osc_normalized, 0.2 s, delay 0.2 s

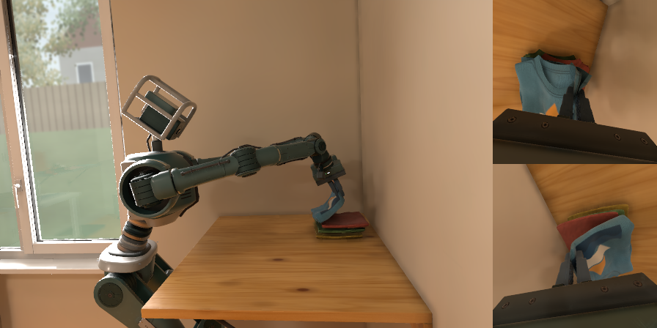R 690 30 172, 43 20 -88, -89 23 -39, 8. L 705 175 176, 39 -1 -92, 91 -13 39, 8. Base. Camera 376 -1331 451, -2 99 -11, 100 1 -6

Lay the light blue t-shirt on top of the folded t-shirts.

[0.008, 0.002, 0.000, 0.000, 0.000, 0.000, 0.92, 0.008, -0.002, -0.003, 0.005, -0.009, -0.002, 0.91, 0.000, 0.000, 0.000]
